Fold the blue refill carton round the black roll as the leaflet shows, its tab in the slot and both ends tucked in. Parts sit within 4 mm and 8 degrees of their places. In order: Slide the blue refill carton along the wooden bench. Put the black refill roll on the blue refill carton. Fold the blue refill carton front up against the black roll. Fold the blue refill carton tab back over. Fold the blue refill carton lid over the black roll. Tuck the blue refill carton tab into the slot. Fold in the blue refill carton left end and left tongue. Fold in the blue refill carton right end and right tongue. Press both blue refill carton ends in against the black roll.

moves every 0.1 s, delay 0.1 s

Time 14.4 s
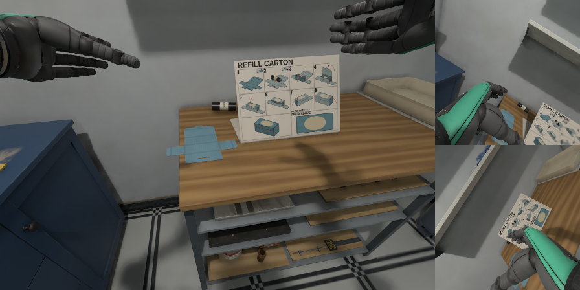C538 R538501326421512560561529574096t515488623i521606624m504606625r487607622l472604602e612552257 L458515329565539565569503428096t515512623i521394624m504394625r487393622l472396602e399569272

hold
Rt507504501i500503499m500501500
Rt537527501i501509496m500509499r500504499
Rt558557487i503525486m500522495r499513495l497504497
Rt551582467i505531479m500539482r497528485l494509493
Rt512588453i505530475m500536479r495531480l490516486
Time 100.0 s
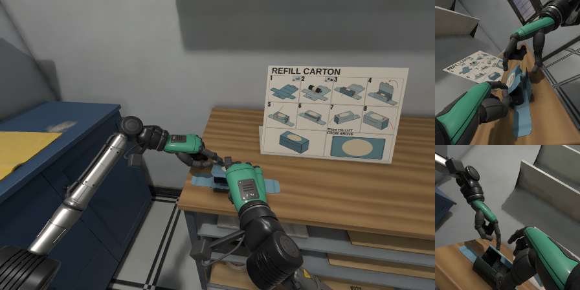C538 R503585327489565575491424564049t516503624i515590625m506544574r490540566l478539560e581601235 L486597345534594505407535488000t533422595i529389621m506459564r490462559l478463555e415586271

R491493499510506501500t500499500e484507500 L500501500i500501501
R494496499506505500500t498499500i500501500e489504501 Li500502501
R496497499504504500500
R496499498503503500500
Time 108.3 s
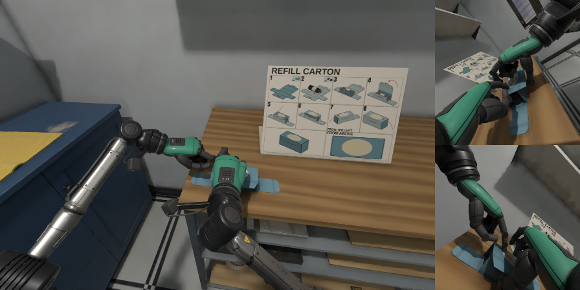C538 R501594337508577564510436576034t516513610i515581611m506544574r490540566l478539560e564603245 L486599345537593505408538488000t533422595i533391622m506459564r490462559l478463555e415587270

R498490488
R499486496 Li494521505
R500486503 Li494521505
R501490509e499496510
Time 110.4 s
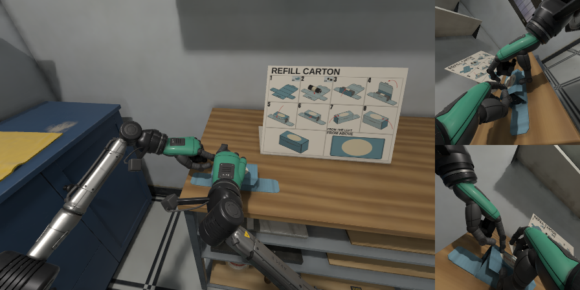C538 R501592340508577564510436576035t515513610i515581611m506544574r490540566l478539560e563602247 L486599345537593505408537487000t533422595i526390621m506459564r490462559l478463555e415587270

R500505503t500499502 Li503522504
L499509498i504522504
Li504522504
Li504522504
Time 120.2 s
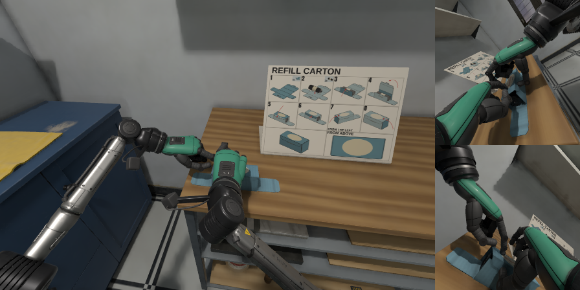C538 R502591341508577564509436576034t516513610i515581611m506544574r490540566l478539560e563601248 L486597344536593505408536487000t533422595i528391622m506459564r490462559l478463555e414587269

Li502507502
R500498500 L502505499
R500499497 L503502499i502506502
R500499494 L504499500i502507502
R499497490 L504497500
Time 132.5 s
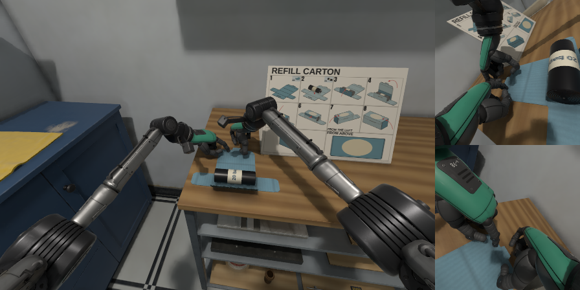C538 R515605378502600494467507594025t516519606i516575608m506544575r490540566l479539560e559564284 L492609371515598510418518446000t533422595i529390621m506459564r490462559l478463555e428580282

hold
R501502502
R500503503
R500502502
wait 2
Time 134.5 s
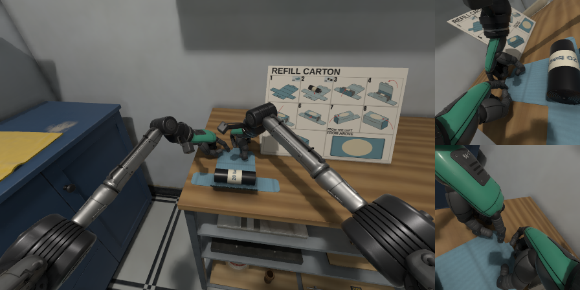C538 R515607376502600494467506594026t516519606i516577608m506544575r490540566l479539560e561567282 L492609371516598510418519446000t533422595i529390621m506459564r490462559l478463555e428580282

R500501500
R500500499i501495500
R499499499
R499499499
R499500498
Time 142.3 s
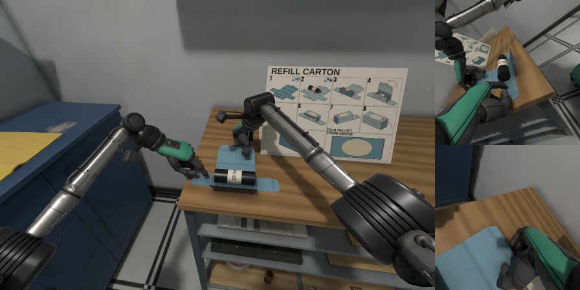C538 R517605375506598480474521594025t516519606i516575607m506544575r490540566l479539560e556560286 L472607348508600500401508494000t533422595i529388621m506459564r490462559l478463555e413580276

R498507499
R498506497 Li498521505
R498503494
R499501493
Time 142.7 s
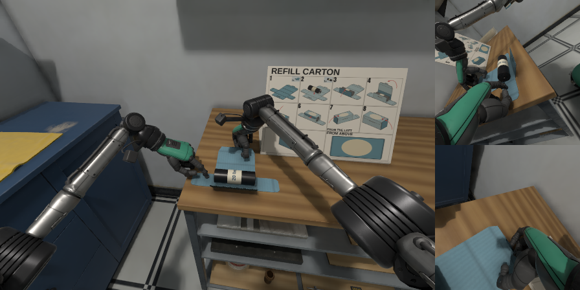C538 R516607373505598480474521594025t516519606i516575607m506544575r490540566l479539560e557562285 L473607348509600500401509494000t533422595i529389621m506459564r490462559l478463555e413580276

R499499494 Li498521505
R499496496
R499492498500500500500 Li498522505
R499485497503500501500
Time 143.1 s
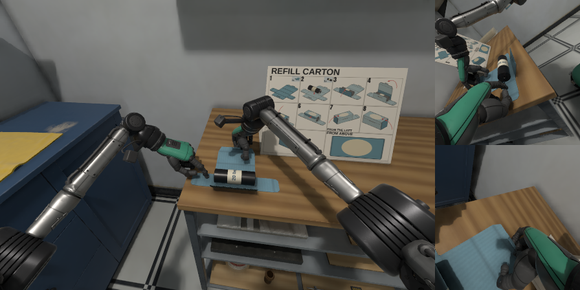C538 R516605371506598480474521594026t516519606i516575608m506544575r490540566l479539560e559564284 L473607348509600500401509494000t533422595i529389621m506459564r490462559l478463555e413580276

R499478494506500502500
R499474488509500502500
R498472483512500503500 Li498522505
R496473477514500504500 Li498523505
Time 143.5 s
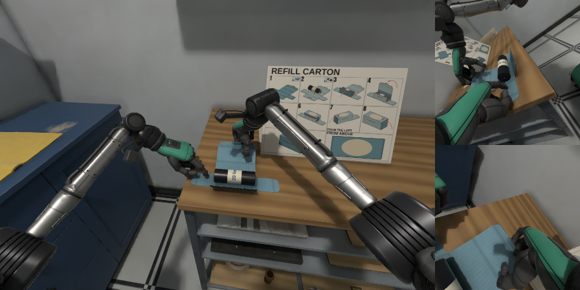C538 R515594366502600494474506596025t516519606i516575608m506543574r490540566l479539560e568569280 L473607348509600500401509494000t533422595i529389621m506459564r490462559l478463555e413580276

R496476471514499504500
R495482466515499504500i500499500
R495488463516500504500m500500499e528521474
R494495462515500504500e526521471
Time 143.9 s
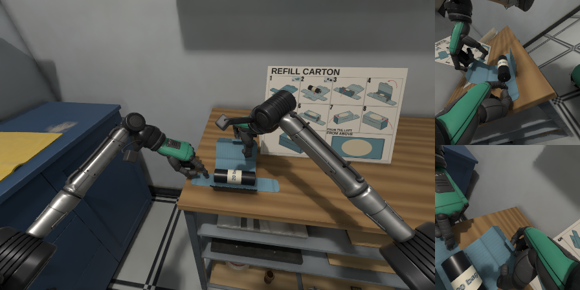C538 R514585355496599515474485595025t516519606i516575608m506543574r490540566l479539560e580578270 L473607348509600500401509494000t533422595i529389621m506459564r490462559l478463555e413580276

R494502462515500504500m500501500e523521468 Li498523506
R494508465515500504500m500500501
R495513468514499504500
R495518473513499504500 L497512500i498524505
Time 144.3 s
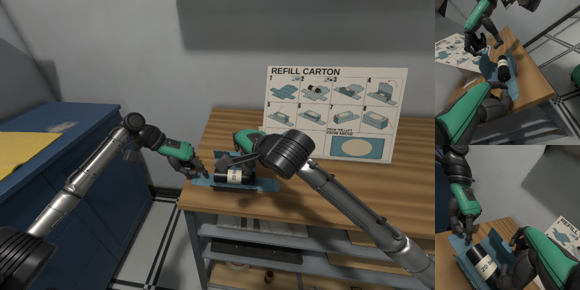C538 R512585339490592537476461589025t516519606i516575608m506544574r490540566l479539560e589587256 L473607348509600500401509494000t533422595i529389621m506459564r490462559l478463555e413580276

R495520477513500504500
R496520483511500503500
R497518489508500502500
R498512495505500501500
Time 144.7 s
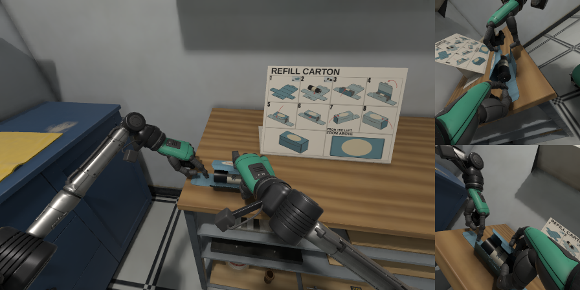C538 R510593330485583554478444580025t516519606i516575608m506544575r490540566l479539560e593593242 L473607348509600500401509494000t533422595i529391622m506459564r490462559l478463555e413580276

hold
Ri500500499
hold
hold
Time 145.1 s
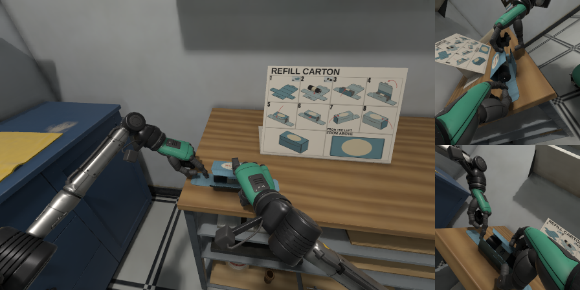C538 R510594329485582556478442579025t516519606i516575607m506544575r490540566l479539560e593593241 L473607348509600500401509494000t533422595i529391622m506459564r490462559l478463555e413580276

hold
R499501502 Li498522505
Ri500499501
hold
hold
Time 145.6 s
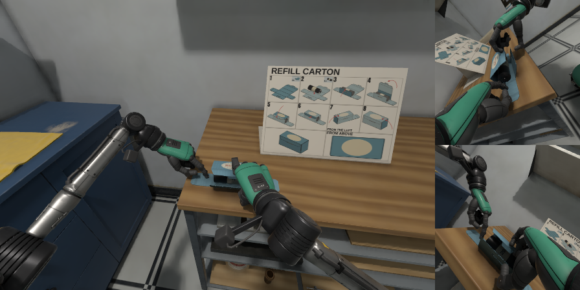C538 R510594330485582556478442579025t516519606i516574607m506544575r490540566l479539560e593593241 L473607348509600500401509494000t533422595i529390622m506459564r490462559l478463555e413580276

hold
L497512500
L503507500
Ri500501500 L509502500i499522504
L511499500
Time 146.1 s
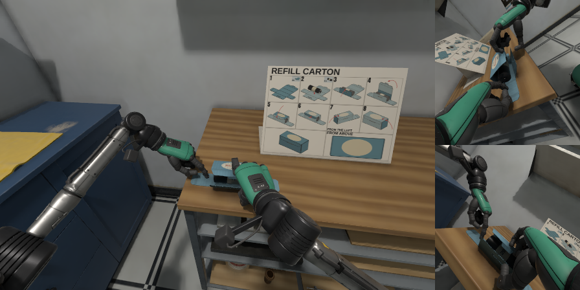C538 R510594330485582555478442579025t516519606i516574608m506544575r490540566l479539560e593593241 L474606348508600500400508494000t533422595i528395623m506459564r490462559l478463555e415579277

L508497500i499514502
L501494500i499508501
R499500500 L495489500i499503501
L490476500500500500500i501490499
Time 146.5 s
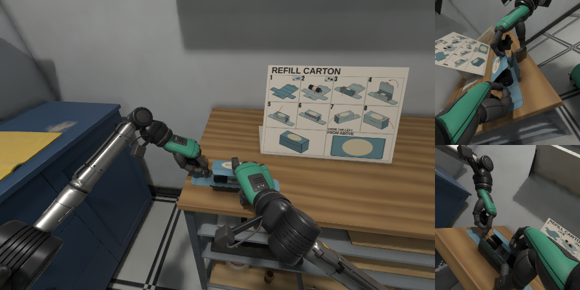C538 R510594329485582555478443579025t516519606i516575608m506544575r490540566l479539560e593593240 L476603348504600500400504494000t533422595i527410625m506459564r490462559l478463555e415578278

L488467500501499497500i501483497
L492473501501498493500i501485496
L498486501501497488500i501490497
Ri500499500 L502495501501496485500
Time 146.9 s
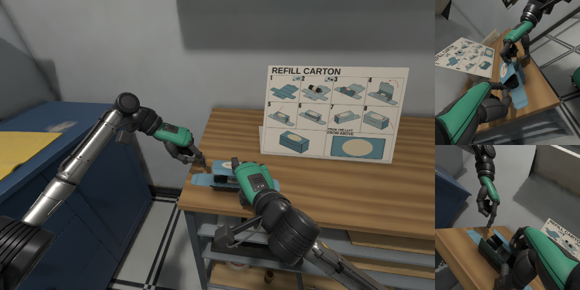C538 R510594329485582555478443579025t516519606i516575608m506544575r490540566l479539560e593593241 L473592348515599502401515492000t533422595i529392622m506459564r490462559l478463555e412577277

L505498502501496485500
L514501502501496487500
L523504501501497491500
L525506499500499495500
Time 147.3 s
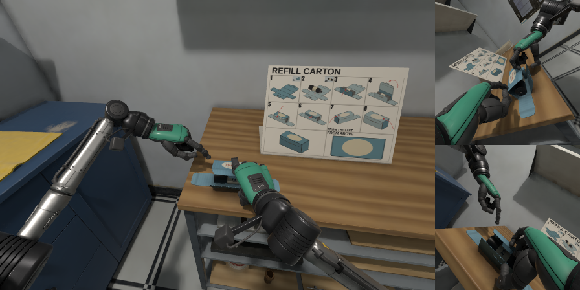C538 R510594329485582555478443579025t516519606i516575608m506544575r490540566l479539560e593593240 L478592349531595504406532487000t533422595i529390622m506459564r490462559l478463555e414582274

L522507498
L514509498
R499498499501500500500t500497501i500503500 L506510497
R493490496507503501500t499492507i499510507 L501507494
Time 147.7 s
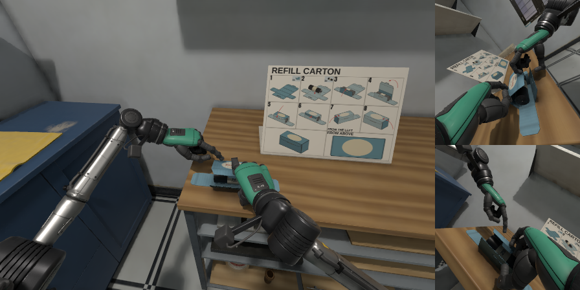C538 R510594329485582555478443579025t516519606i516575608m506544575r490540566l479539560e593593240 L486595348534594504407534487000t533422595i529390622m506459564r490462559l478463555e417584273

R487482493513506503500t499488513i498518516 L499503491
R485479491516508504500t499487516i499512516e479516491 L499502492
R485480492517508503500t500490511i500503509
R486485496515508502500t503495505i501500503
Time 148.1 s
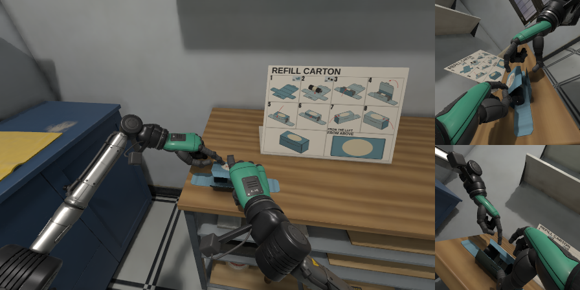C538 R505586327487569571488428568048t515505622i515592624m506544575r490540566l479539560e585599237 L486596346534594505407535487000t533422595i529390621m506459564r490462559l478463555e416586271

R488491499511507502500t501499501 Li500501500
R492495499508506501500t500499500i500502500
R495497498505505500500t499499500
R496498498504503500500t499499500
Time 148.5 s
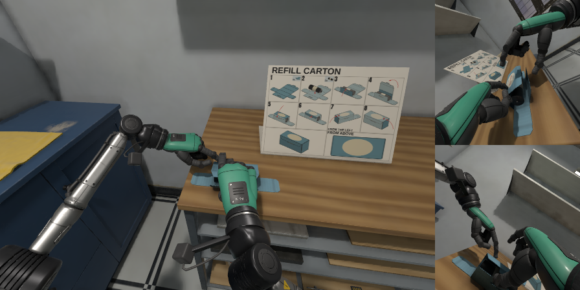C538 R501582327494558581495418558051t516502624i515592625m506544575r490540566l479539560e577603235 L486596345534594504407535487000t533422595i529390621m506459564r490462559l478463555e416586271

R496500499503503500500t499500500
R496506501503503500500
R496512504502503501500 Li499501500
R498518507
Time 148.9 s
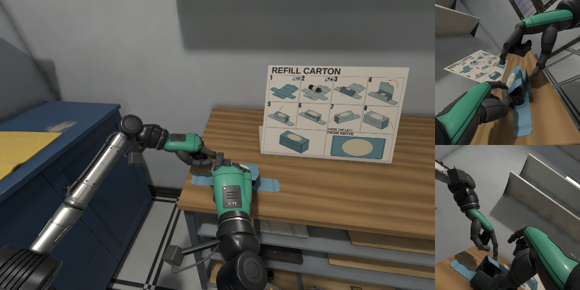C538 R499584327498554584499416554051t515502624i515592625m506544575r490540566l479539560e574604235 L486596345534594504407535487000t533422595i529390621m506459564r490462559l478463555e416586271

R499520509501500500500
R500512511 Li500502501
R502501512 Li500503501
R502494512
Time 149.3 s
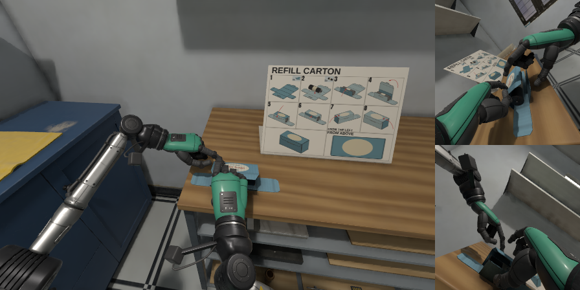C538 R499589331498553585499415553051t515502624i515592625m506544575r490540566l479539560e573604236 L486596345534594504407534487000t533422595i528390621m506459564r490462559l478463555e416586271

R501492511 Li501502501
R501492510e499497510 Li501503501
R502495509e500497509 Li501503502
R502498509e499498506 Li500502501
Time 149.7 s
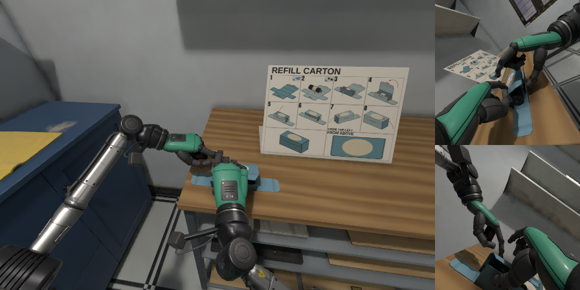C538 R500586336498553585499415553051t515501624i515592625m506544575r490540566l479539560e573603239 L486596345534594504407535487000t533422595i529390621m506459564r490462559l478463555e416586271

R501500508e498498505
R500501505
hold
hold
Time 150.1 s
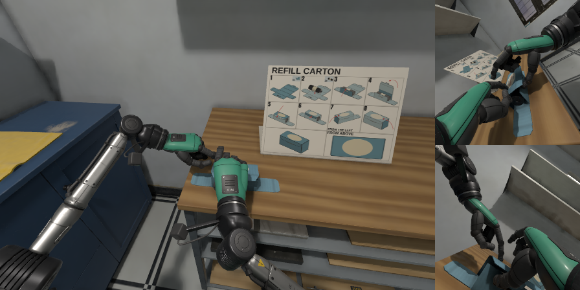C538 R500586338498553585499415553051t515501624i515592625m506544575r490540566l479539560e572603240 L486596346534594504407534487000t533422595i529390621m506459564r490462559l478463555e416586271

hold
Rt499501500
R501500500
R501499499
hold
Li499502501
